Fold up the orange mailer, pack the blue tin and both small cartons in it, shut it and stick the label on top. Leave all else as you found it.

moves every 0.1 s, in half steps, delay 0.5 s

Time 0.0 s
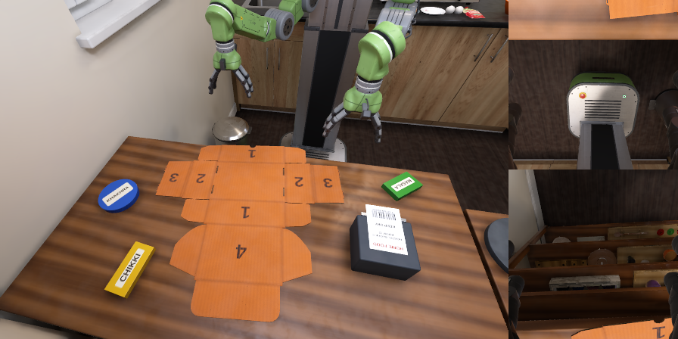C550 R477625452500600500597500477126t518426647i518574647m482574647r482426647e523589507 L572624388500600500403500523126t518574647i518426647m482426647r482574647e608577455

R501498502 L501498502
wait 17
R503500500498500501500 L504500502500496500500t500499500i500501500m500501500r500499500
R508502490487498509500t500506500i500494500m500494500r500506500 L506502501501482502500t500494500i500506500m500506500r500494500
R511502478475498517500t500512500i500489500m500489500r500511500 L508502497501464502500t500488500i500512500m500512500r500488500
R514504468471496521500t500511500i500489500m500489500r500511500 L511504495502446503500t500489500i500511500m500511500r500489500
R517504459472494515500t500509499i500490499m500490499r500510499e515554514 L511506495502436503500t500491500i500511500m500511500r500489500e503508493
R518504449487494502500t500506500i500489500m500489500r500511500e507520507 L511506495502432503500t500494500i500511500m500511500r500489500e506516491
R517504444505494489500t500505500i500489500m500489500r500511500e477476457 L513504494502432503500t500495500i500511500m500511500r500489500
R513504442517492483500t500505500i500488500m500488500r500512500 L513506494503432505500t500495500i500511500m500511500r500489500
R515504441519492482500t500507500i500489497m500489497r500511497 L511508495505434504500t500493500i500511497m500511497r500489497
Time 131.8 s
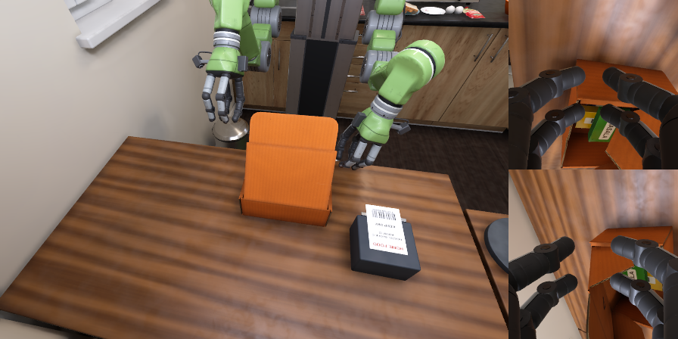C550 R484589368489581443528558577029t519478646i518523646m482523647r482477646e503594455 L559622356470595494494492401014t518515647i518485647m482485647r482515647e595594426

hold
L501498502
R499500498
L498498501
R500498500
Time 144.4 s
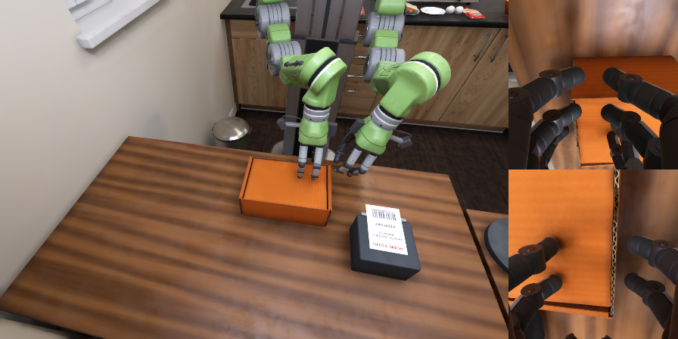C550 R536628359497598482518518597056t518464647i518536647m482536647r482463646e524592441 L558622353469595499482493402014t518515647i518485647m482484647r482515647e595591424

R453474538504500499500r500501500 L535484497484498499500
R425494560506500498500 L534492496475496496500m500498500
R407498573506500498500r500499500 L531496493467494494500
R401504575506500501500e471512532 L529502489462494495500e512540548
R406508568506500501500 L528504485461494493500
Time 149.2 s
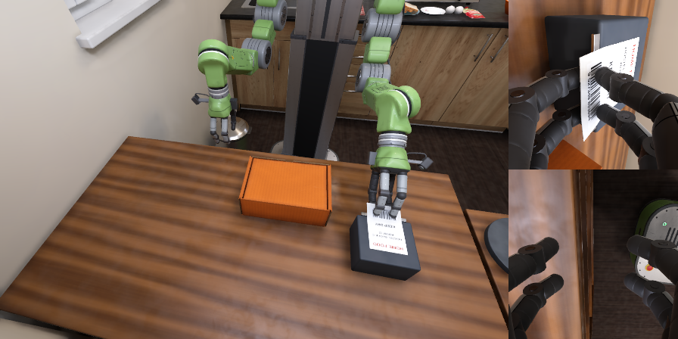C550 R474637406500600497518503598056t518464647i518536647m482536647r482464647e502602475 L576628323484562423487421440001t518507647i518491647m482492647r482510647e601613444

Li500511495
hold
hold
L502492506
L501484509
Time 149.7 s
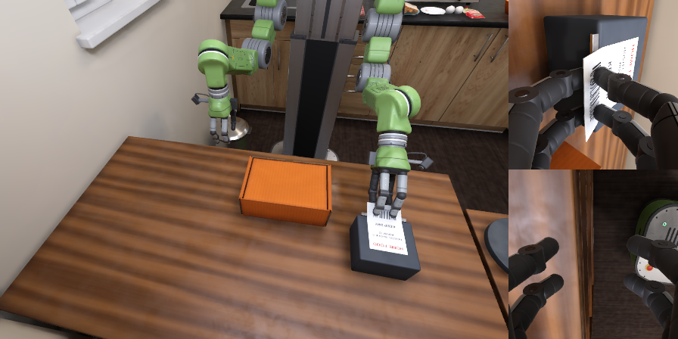C550 R474637406500600497518503598056t518464647i518536647m482536647r482464647e502602475 L576628323484561423487421440000t518506647i518493646m482494646r482507646e601613444

L504470512
L504460517
L505452521
L504448524
L506442525
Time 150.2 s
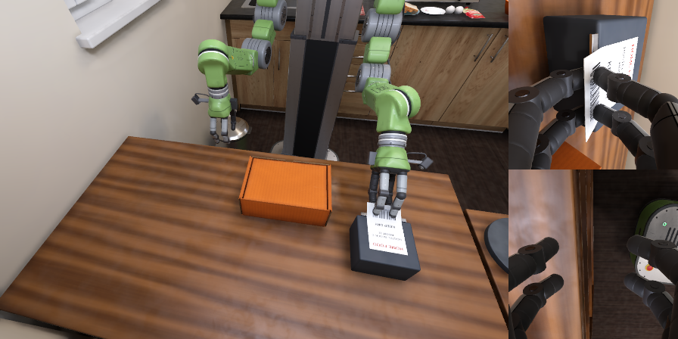C550 R474637406500600497518503598056t518464647i518536647m482536647r482464647e502602475 L575628323484561423487421440000t518506647i518494646m482494647r482507646e601613444

L506438525
L504432524
L498430518
L474438518
L446448521
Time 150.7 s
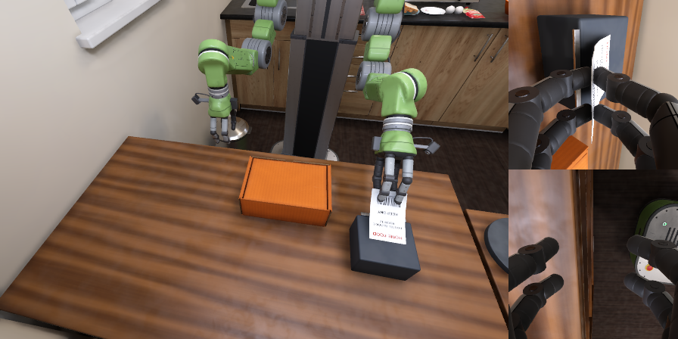C550 R474637406500600497518503598056t518464647i518536647m482536647r482464647e502602475 L577617328484561423487421440000t518505646i518494646m482495646r482507646e601611445

L410460529503498500500
L387468533
L378480535
L382490534502500499500
L391500533
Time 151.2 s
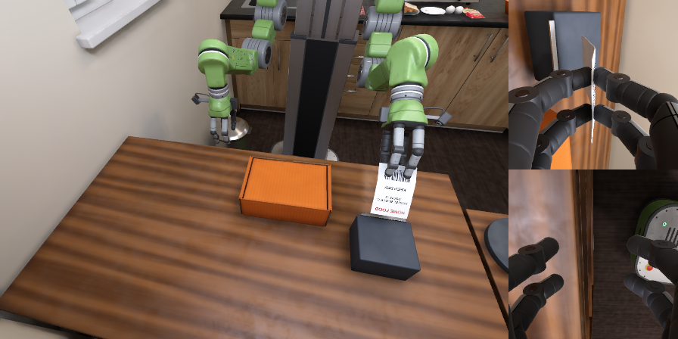C550 R474637406500600497518503598056t518464647i518536647m482536647r482464647e502602475 L574601333484561423487421440000t518505646i518494646m482495646r482507646e599607442

L397508531503500500500
L406518530
L414522527
L428522523500500500500
L447518518
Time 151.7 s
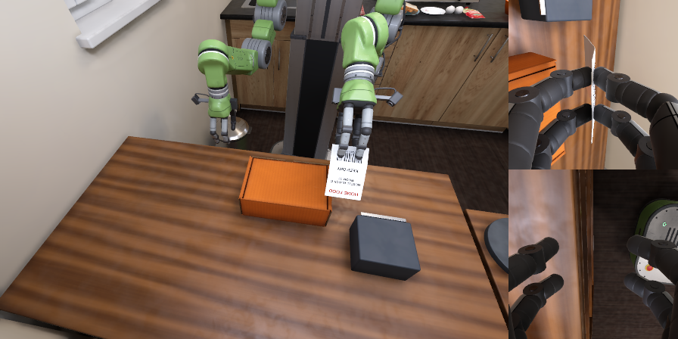C550 R474637406500600497518503598056t518464647i518536647m482536647r482464647e502602475 L545595341486563424488422438000t518505646i518494646m482495646r482507646e586603440

L471512511
L492504506501500502500
hold
hold
hold
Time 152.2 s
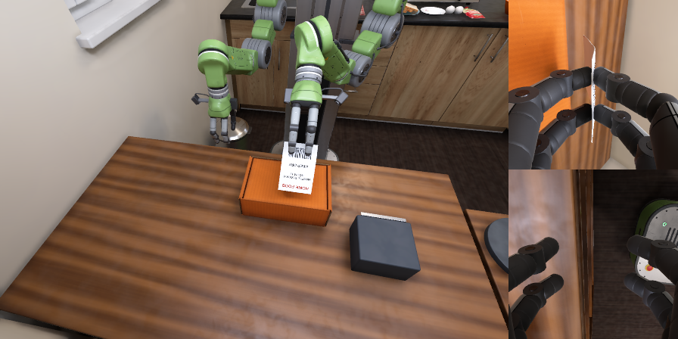C550 R473637406500600497518503598056t518464647i518536647m482536647r482464647e502602475 L523600348486564424488423437000t518505646i518494646m482495646r482507646e577602441

hold
L503520508
L505542518
L506556530
L508556536
